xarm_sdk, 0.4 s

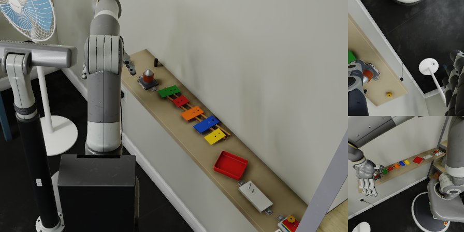R 558 10 1064, 0 0 -100, 0 100 0, 152, tips 0 -92 176, 30 90 178, 0 90 178, -30 90 178. Base. Camera -832 -85 2268, 69 -9 -72, -5 -100 8
arm.set_servo_cartesian([558.4, 9.5, 1063.8, -179.8, 0.1, -180.0])
arm.set_gripper_position(850)
arm.move_thumb(0.0, -92.4, 176.0)
arm.move_index(30.3, 90.2, 178.2)
arm.move_middle(0.0, 90.2, 178.2)
arm.move_ring(-30.3, 90.2, 178.2)
base.move(0.0, 0.0, 0.0)

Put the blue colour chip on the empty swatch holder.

arm.set_servo_cartesian([558.5, 8.2, 1063.7, -180.0, 0.0, -180.0])
arm.move_index(30.3, 90.1, 178.2)
arm.move_middle(0.0, 90.1, 178.2)
arm.move_ring(-30.3, 90.1, 178.2)
base.move(56.7, -4.9, -10.4)
